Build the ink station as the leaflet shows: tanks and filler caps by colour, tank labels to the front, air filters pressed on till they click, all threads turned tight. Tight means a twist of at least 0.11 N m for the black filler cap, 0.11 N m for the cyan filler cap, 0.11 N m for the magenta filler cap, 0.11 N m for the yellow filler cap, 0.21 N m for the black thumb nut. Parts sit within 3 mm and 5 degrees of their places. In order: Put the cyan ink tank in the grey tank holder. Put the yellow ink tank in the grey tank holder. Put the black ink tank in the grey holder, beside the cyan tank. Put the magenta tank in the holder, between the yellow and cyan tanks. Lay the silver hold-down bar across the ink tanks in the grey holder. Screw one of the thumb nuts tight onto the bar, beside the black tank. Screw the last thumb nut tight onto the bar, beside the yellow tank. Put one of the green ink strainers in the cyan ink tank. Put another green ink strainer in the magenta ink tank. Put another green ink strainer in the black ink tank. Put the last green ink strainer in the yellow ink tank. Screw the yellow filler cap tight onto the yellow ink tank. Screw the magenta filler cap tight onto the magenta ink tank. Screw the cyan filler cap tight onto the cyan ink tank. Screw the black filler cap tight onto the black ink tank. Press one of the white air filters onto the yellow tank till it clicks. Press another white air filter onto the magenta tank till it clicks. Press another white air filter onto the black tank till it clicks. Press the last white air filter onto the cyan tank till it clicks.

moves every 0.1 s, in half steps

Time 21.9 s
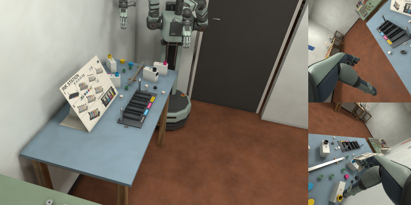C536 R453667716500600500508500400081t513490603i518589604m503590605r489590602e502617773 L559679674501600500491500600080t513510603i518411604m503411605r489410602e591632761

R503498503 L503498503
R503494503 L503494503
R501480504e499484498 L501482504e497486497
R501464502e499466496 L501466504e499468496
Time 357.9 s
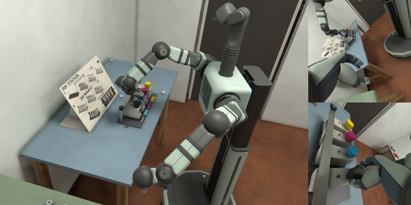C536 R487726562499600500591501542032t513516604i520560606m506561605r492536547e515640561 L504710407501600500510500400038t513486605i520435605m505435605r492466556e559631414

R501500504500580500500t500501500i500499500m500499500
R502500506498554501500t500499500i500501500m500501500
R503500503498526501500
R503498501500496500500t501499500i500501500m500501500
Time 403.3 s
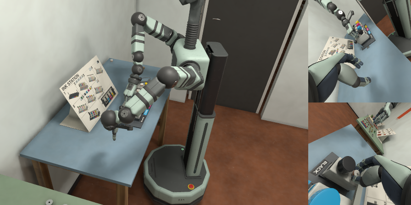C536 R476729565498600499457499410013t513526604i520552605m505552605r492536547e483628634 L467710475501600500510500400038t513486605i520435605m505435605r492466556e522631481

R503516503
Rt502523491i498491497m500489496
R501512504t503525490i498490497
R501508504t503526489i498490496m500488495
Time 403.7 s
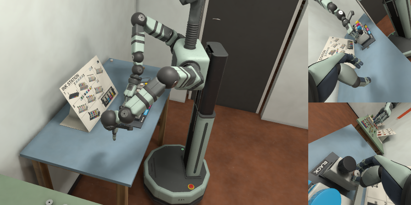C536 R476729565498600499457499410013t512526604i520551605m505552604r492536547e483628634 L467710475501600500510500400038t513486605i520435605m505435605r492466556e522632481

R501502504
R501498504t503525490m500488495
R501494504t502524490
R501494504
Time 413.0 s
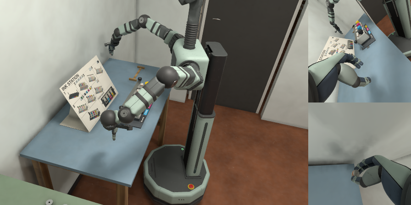C536 R427732735499600501457499590014t512526604i520552606m505552605r491536547e493646691 L467710475501600500510500400038t513486605i520435605m505435605r492466556e522631481

R537422410500456500500t502516495i498492497
R541442398500452500500i498491497m500492497
R541464396499450498500
R540482394499450498500
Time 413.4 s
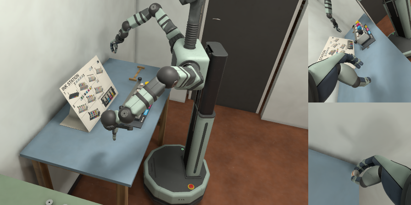C536 R435720714499600501428499570014t512526604i520552605m505552605r491537546e509630698 L467710475501600500510500400038t513486605i520435605m505435605r492466556e522631481

R540496394499450498500
R540500394499450498500
R541500396500450500500e528494511
R541500398500450500500e523500511
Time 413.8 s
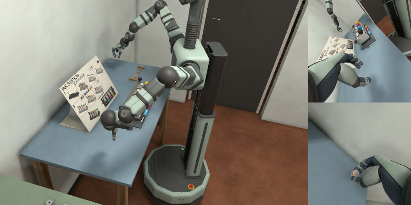C536 R443719690499600501407499537014t512526604i520552605m505552605r491537546e517627700 L467710475501600500510500400038t513486605i520435605m505435605r492466556e522632481

R541500398497450499500
R541498396497450499500
R541500396500450500500
R541500396500450500500
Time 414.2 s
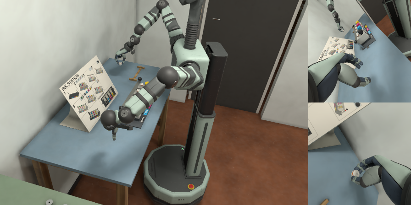C536 R452719667499600501400499500014t512526604i520552605m505552605r491537546e519625700 L467710475501600500510500400038t513486605i520435605m505435605r492466556e522632481

R540500394499450498500e479500490
R541500396499450498500e471500485
R540500398498450501500
R541500398498450501500
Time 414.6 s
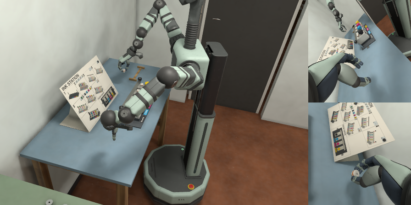C536 R460719643499600501408500462014t512526604i520552605m505552605r491537546e513625696 L467710475501600500510500400038t513486605i520435605m505435605r492466556e522632481

R541500398499450498500
R541498396499450498500
R541498396498450501500
R541500396498450501500
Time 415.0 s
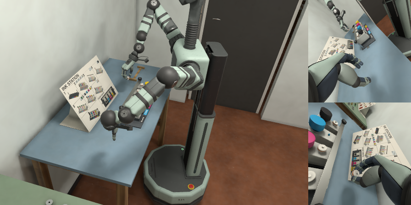C536 R468719620499600501429500430014t512526604i520552605m505552605r491537546e503622685 L467710475501600500510500400038t513486605i520435605m505435605r492466556e522632481

R541500398499450498500
R541500398499450498500
R540500398498450501500
R535508409498456501500
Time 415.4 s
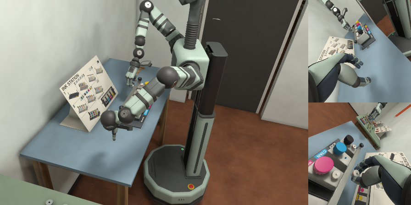C536 R477720596499600501461500408014t512526604i520552605m505552605r491537546e492620667 L467710475501600500510500400038t513486605i520435605m505435605r492466556e522631481

R531518423498462501500
R523522447498474501500
R514520469500484500500
R506510487
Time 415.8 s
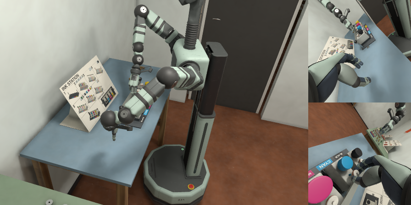C536 R482724583499600501481501402014t512526604i520552605m505552605r491537546e486624655 L467710474501600500510500400038t513486605i520435605m505435605r492466556e522631481

R504502499498498501500
R503500503
hold
hold
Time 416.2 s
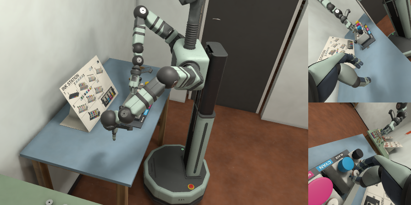C536 R482725582498600500482500402014t512526604i520552605m505552605r491537546e486624654 L467710475501600500510500400038t513486605i520435605m505435605r492466556e522631481

hold
R499500504
hold
hold
hold
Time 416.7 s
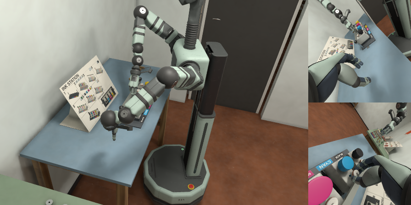C536 R481725583498600500482500402014t512526604i520552605m505552605r491537546e485624655 L467710475501600500510500400038t513486605i520435605m505435605r492466556e522631481

R501502502
R501506502499500498500e493512505
R501510504e491516503
R499514504e491516499
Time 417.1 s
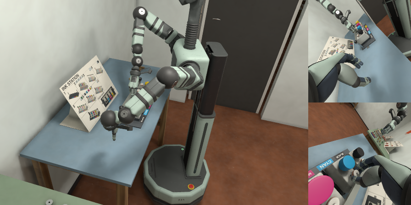C536 R481727583499600500482500402014t512526604i520552605m505552605r491537546e484626655 L467710475501600500510500400038t513486605i520435605m505435605r492466556e522631481

R501514502e492514495
R503510501e492510496
R503506501e495508498
hold
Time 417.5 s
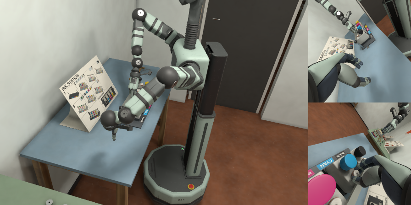C536 R481729583499600500482500402014t512526604i520552605m505552605r491537546e483628655 L467710475501600500510500400038t513486605i520435605m505435605r492466556e522631481

R501500504
hold
hold
R503504501t501518494i499490496m500492496
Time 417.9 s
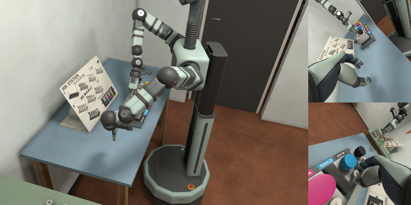C536 R481729583499600500482500402014t512526604i520552605m505552605r491537546e483628655 L467710475501600500510500400038t513486605i520435605m505435605r492466556e522631481

R503508501t501519493i499489496m500491496
R501510504t502520493
R501512504t503522492m499491496
R501514504t503523491i498489496m499490496
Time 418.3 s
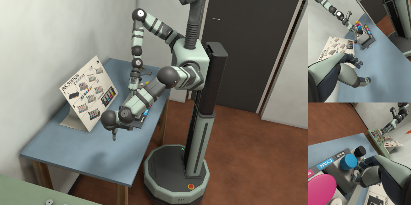C536 R481729583499600500482499402013t512525604i521551605m505551605r491537546e483629655 L467710475501600500510500400038t513486605i520435605m505435605r492466556e522631481

R501514504
R501514504i497489496
R501512504
R501508504
R501502504
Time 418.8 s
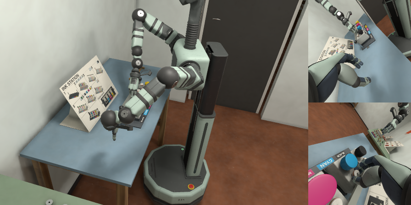C536 R481729583499600500482500402013t512525604i520551605m505551605r491537546e483629655 L467710475501600500510500400038t513486605i520435605m505435605r492466556e522632481

R501498504
R501494504
R501492504
hold
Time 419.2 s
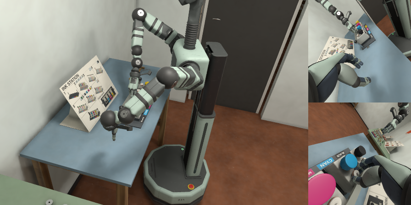C536 R481729583499600500482500402013t512526604i520552605m505552605r491537546e483628655 L467711474501600500510500400038t513486605i520435605m505435605r492466556e522632481

Rt504521492m500490496
Rt504520493i498489496m500491496
hold
Rt503519494i499490497
Rt502514495i499492497m500493497
R503498501t501505499i500497499m500498499
R503500501t500499500i499500500m500501500
Ri499501500
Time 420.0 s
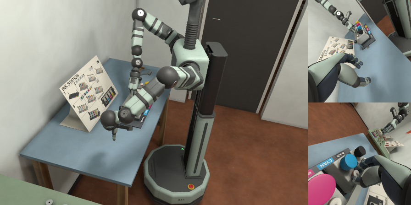C536 R481729583499600500482500402016t512524604i520553605m505553605r491537546e483628655 L467710475501600500510500400038t513486605i520435605m505435605r492466556e522631481

R503500503m500501500
Rt500500499i500501500m500501500
Rt500497500i500503500m500503500
Rt500493500i500507500m500508500r500499502
R501496502t501494500i500507499r500498505
